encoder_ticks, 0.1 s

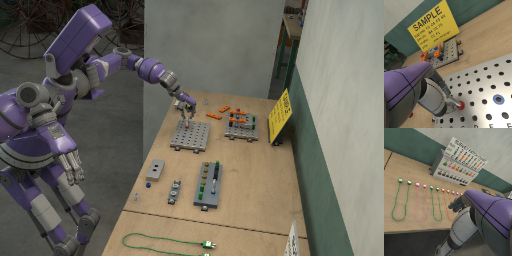R joints 139 93 -71 124 -97 102 -132, 375 -406 319, 0 0 -100, 92 -38 0, 96, tips 15 -12 123, 21 106 124, 4 106 125, -13 107 122. L joints 125 95 -107 113 55 -60 59, 447 482 85, 0 0 -100, -87 -50 0, 8, tips 16 -31 125, 15 -64 125, 7 -43 74, -10 -40 66. Torso joints 426. Base. Camera 939 -1139 954, -24 84 -48, 95 31 7
3632,3102,1235,3456,939,3205,548,96,15,-12,123,21,106,124,4,106,125,-13,107,122,3474,3124,826,3330,2672,1364,2717,8,16,-31,125,15,-64,125,7,-43,74,-10,-40,66,426,0,0,2048

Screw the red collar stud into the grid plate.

3628,3104,1231,3458,938,3200,549,96,15,-12,123,21,106,124,4,106,125,-13,107,122,3468,3037,817,3331,2609,1159,3064,7,16,-31,125,16,-65,125,7,-43,74,-10,-40,66,427,0,0,2048
